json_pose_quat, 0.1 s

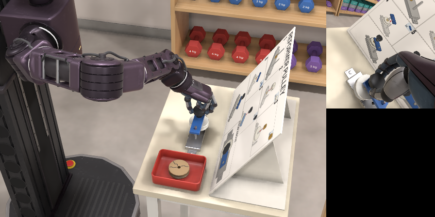R 495 -63 81, 0 0 -100, 96 27 0, 29, tips 12 18 104, 20 59 106, 4 59 106, -9 35 47, -18 35 43. Base. Camera 643 -1116 1063, -17 72 -68, 98 21 -3
{"arm": {"position": [0.495, -0.063, 0.081], "rotation": [0.000, -0.603, -0.798, 0.002], "gripper": 0.029, "thumb": [0.012, 0.018, 0.104], "index": [0.020, 0.059, 0.106], "middle": [0.004, 0.059, 0.106], "ring": [-0.009, 0.035, 0.047], "little": [-0.018, 0.035, 0.043]}, "base": [0.000, 0.000, 0.000]}

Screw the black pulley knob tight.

{"arm": {"position": [0.495, -0.063, 0.082], "rotation": [-0.002, -0.789, -0.615, 0.000], "gripper": 0.014, "thumb": [0.015, 0.038, 0.099], "index": [0.018, 0.047, 0.103], "middle": [0.005, 0.049, 0.102], "ring": [-0.009, 0.036, 0.047]}}
